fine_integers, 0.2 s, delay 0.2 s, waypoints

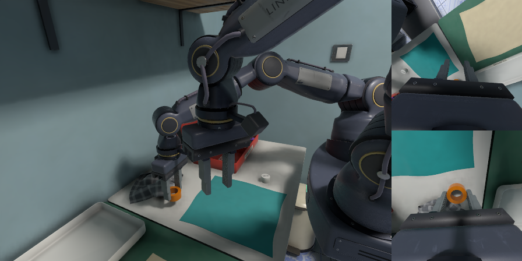R 530 200 51, 1 -1 -100, 0 100 -1, 47. L 332 316 210, 0 -1 -100, 57 82 0, 35. Base. Camera 190 631 451, 47 -81 -36, -87 -49 -4
52978,19974,5073,49,31340,-86,4680,33186,31563,21040,9307,29954,-99,3493,0,0,0

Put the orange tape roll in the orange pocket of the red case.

53383,13681,9357,44,31398,-34,3686,33183,31523,21049,9307,29952,-98,3493,23,-106,-14
